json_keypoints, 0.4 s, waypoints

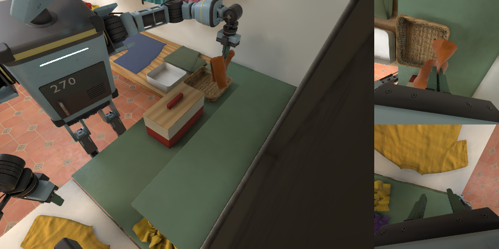R 431 -297 185, 0 0 -100, -79 -61 0, 50. L 355 682 267, 0 -1 -100, 99 15 0, 3. Base. Camera 872 -122 817, -44 45 -78, 70 71 1
{"right": {"points": [431.2, -297.2, 305.0, 459.1, -275.1, 185.1, 403.5, -318.3, 184.9]}, "left": {"points": [355.4, 683.6, 387.3, 366.6, 683.7, 267.3, 344.1, 680.4, 267.3]}, "base": [0.0, 0.0, 0.000]}

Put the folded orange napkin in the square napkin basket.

{"right": {"points": [431.2, -297.2, 305.0, 459.1, -275.2, 185.1, 403.4, -318.3, 184.9]}, "left": {"points": [355.5, 682.8, 341.0, 368.5, 683.3, 221.0, 342.9, 679.5, 221.0]}, "base": [0.0, -0.1, 0.000]}
